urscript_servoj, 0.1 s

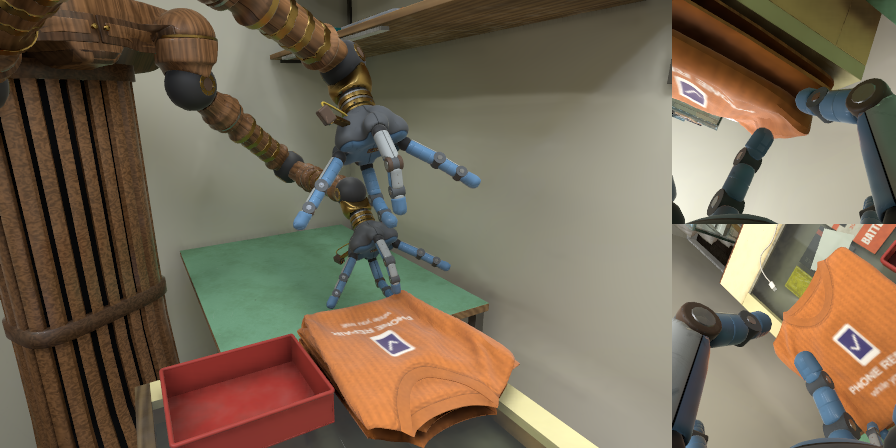R joints 8 110 -108 99 77 -89 -41, 728 32 1210, 48 -33 -81, -50 65 -57, 38, tips 0 -29 179, 146 0 157, 0 29 179, -146 0 158. L joints 91 56 -112 122 49 -45 -12, 631 272 952, 59 -41 -70, -41 59 -70, 38, tips 0 29 179, 145 0 158, 0 -29 179, -146 0 158. Torso joints 451. Base. Camera 970 -569 1377, -48 83 -28, 87 49 -3
servoj([0.1453, 1.9159, -1.8819, 1.7210, 1.3411, -1.5619, -0.7198]) # right
rq_move(205) # right
set_thumb([0.000, -0.029, 0.179]) # right
set_index([0.146, 0.000, 0.157]) # right
set_middle([0.000, 0.029, 0.179]) # right
set_ring([-0.146, 0.000, 0.158]) # right
servoj([1.5959, 0.9847, -1.9567, 2.1222, 0.8518, -0.7896, -0.2090]) # left
rq_move(205) # left
set_thumb([0.000, 0.029, 0.179]) # left
set_index([0.145, 0.000, 0.158]) # left
set_middle([0.000, -0.029, 0.179]) # left
set_ring([-0.146, 0.000, 0.158]) # left
set_torso([0.451])
set_base([0.000, 0.000, 0.0000])

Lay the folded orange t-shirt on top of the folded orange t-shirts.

set_thumb([0.000, -0.030, 0.179]) # right
set_index([0.146, 0.000, 0.158]) # right
set_middle([0.000, 0.030, 0.180]) # right
set_ring([-0.146, 0.000, 0.157]) # right
servoj([1.6059, 0.9902, -1.9619, 2.1273, 0.8568, -0.7863, -0.2133]) # left
rq_move(204) # left
set_thumb([0.000, 0.030, 0.180]) # left
set_index([0.146, 0.000, 0.158]) # left
set_ring([-0.146, 0.000, 0.157]) # left
